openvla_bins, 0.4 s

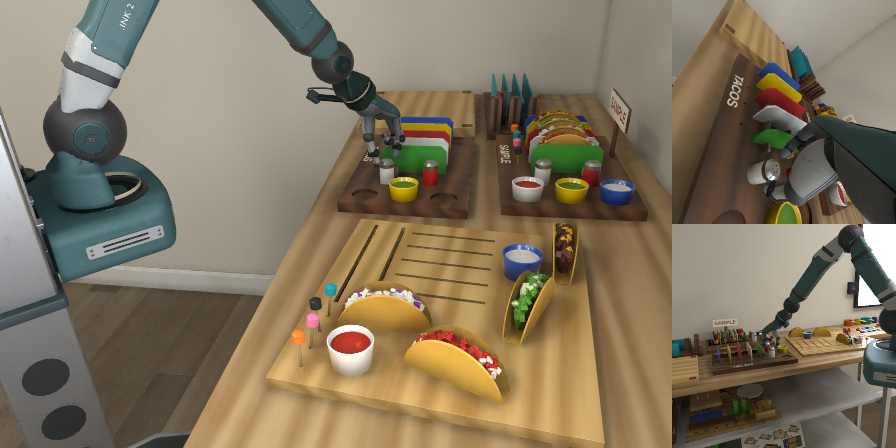R 104 -140 1149, 17 92 34, 74 -35 57, 24, tips 15 19 124, 15 73 126, 7 43 74. Base. Camera 495, -6 -88 -46

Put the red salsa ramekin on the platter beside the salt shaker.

119 127 75 124 141 133 63 128 128 128 128 128 128 128 128 128 128 128 128
